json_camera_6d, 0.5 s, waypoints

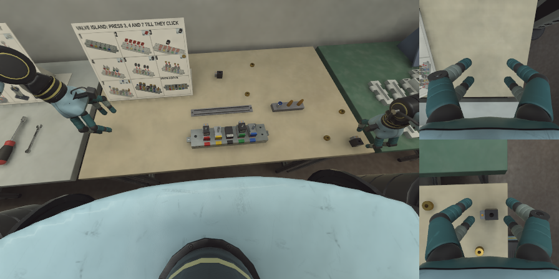R 638 -13 554, 42 34 84, 7 91 -40, 55, tips 19 -36 131, 19 36 131, -19 36 131, -19 -35 131. L -351 -65 470, 21 37 90, 7 92 -39, 58, tips 19 37 131, 19 -37 131, -19 -36 131, -19 37 131. Base. Camera 571, 0 -40 -92
{"right": {"position": [0.638, -0.013, 0.554], "rotation": [0.904, -0.224, -0.364, 0.066, 0.915, -0.398], "gripper": 0.055, "thumb": [0.019, -0.036, 0.131], "index": [0.019, 0.036, 0.131], "middle": [-0.019, 0.036, 0.131], "ring": [-0.019, -0.035, 0.131]}, "left": {"position": [-0.351, -0.065, 0.470], "rotation": [0.974, -0.149, -0.170, 0.072, 0.917, -0.392], "gripper": 0.058, "thumb": [0.019, 0.037, 0.131], "index": [0.019, -0.037, 0.131], "middle": [-0.019, -0.036, 0.131], "ring": [-0.019, 0.037, 0.131]}, "base": [0.000, 0.000, 0.000]}

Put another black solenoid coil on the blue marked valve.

{"right": {"position": [0.644, 0.000, 0.587], "rotation": [0.900, -0.249, -0.359, 0.097, 0.915, -0.391], "gripper": 0.055, "thumb": [0.019, -0.036, 0.131], "index": [0.019, 0.036, 0.131], "middle": [-0.019, 0.036, 0.131], "ring": [-0.019, -0.036, 0.131]}, "left": {"position": [-0.351, -0.065, 0.470], "rotation": [0.974, -0.149, -0.170, 0.072, 0.917, -0.392], "gripper": 0.058, "thumb": [0.019, 0.037, 0.131], "index": [0.019, -0.037, 0.131], "middle": [-0.019, -0.036, 0.131], "ring": [-0.019, 0.037, 0.131]}, "base": [0.000, 0.000, 0.000]}
